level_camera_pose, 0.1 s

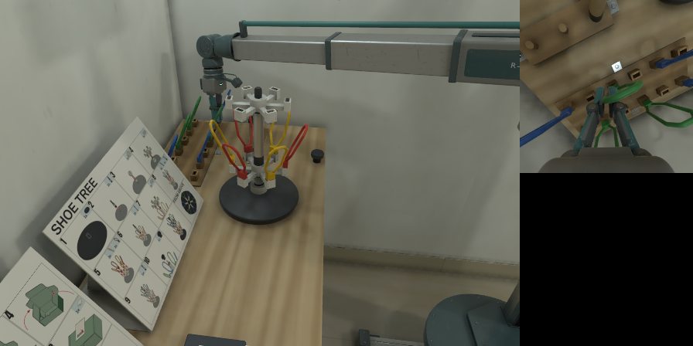R -146 641 1211, 4 98 -22, -51 -17 -84, 5. Base. Camera 749, 0 59 81, 100 1 0
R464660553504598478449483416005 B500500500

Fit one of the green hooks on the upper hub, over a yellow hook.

R464654553503598479451483415000
